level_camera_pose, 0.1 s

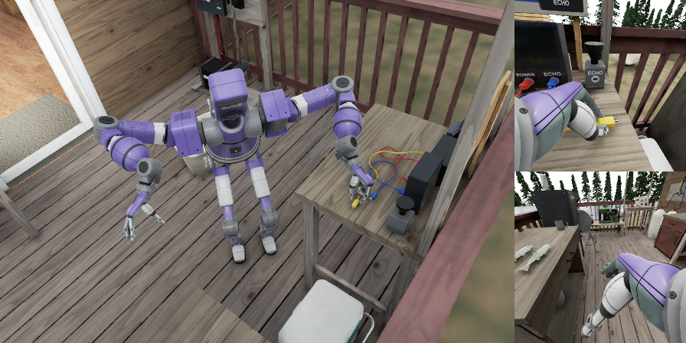R -496 1102 806, 31 82 -49, -85 0 -53, 96, tips 15 -12 123, 21 106 124, 4 106 125, -13 107 122. L 276 1223 985, -29 82 -49, -86 0 51, 4, tips 15 -33 124, 16 -61 125, 6 -44 65, -10 -41 57. Base. Camera 1256, -7 72 69, 100 10 0
R376775452531582451415500447096t500500500i500500500m500500500r500500500 L569806496471582451414500551004t500500500i500500500m500500500r500500500 B500500500

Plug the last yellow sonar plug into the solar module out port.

L573799500473582449412500547000t502483494i502516494m500500498
